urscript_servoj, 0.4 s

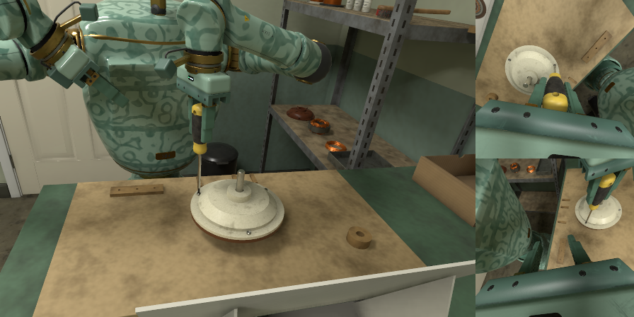R joints 93 65 -51 132 -78 90 -54, 351 -140 254, -11 69 -71, 99 16 0, 50. L joints 110 10 -73 94 150 -137 -120, 461 -1 210, 0 0 -100, -98 -22 0, 33. Torso joints 227. Base. Camera 997 -196 471, -77 41 -48, 42 90 9
servoj([1.6176, 1.1329, -0.8923, 2.2989, -1.3617, 1.5646, -0.9475]) # right
rq_move(138) # right
servoj([1.9114, 0.1777, -1.2747, 1.6339, 2.6133, -2.3945, -2.0945]) # left
rq_move(179) # left
set_torso([0.227])
set_base([0.000, 0.000, 0.0000])

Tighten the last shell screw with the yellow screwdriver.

servoj([2.0462, 0.2021, -1.4234, 1.6235, 2.5916, -2.1777, -1.6329]) # left
rq_move(201) # left
set_base([0.000, 0.000, -0.0001])
